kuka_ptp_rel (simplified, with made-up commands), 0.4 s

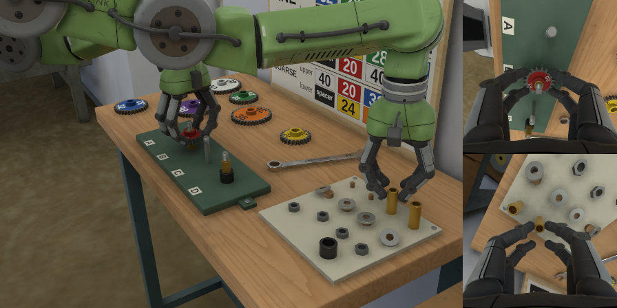R joints 21 31 27 33 144 111 -7, 601 -393 45, 0 0 -100, -64 77 0, 15, tips 19 -15 147, 18 15 147, -18 16 147, -18 -15 147. L joints -35 -5 39 74 126 139 -9, 418 -35 51, 0 1 -100, 99 16 0, 32, tips 19 23 145, 18 -26 145, -18 -25 145, -18 23 145. Torso joints 795. Base. Camera 92 -864 466, 39 79 -47, 88 -47 -7

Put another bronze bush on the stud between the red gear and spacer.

R: PTP_REL {A1 0.00, A2 -0.08, A3 0.07, A4 0.06, A5 -0.03, A6 0.05, A7 -0.02}
R: GRIP(0.0)
R: SET_thumb({thumb_x 0.0, thumb_y 6.6, thumb_z -2.9})
R: SET_index({index_x 0.0, index_y -10.2, index_z -4.8})
R: SET_middle({middle_x 0.0, middle_y -9.7, middle_z -4.0})
R: SET_ring({ring_x 0.0, ring_y 9.7, ring_z -4.0})
L: PTP_REL {A1 -0.02, A2 0.84, A3 -2.95, A4 0.02, A5 2.72, A6 -3.87, A7 2.76}
L: GRIP(17.5)
